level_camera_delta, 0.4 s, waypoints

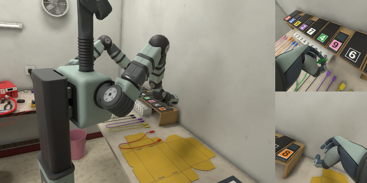R 244 434 1042, 13 82 56, 90 -33 28, 14, tips 14 21 90, 14 58 92, 5 36 62, -9 34 55. L 77 496 1244, 48 83 -29, 8 -37 -92, 2, tips 13 -28 91, 16 -48 93, 6 -38 52, -9 -36 47. Base. Camera 647, 3 33 94, 100 -8 0

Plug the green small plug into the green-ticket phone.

R464496523508472485501t500500500i500500500m500500500r500500500 L507480462476524503498t502491496i501509494m500500500r500500500 B500500500
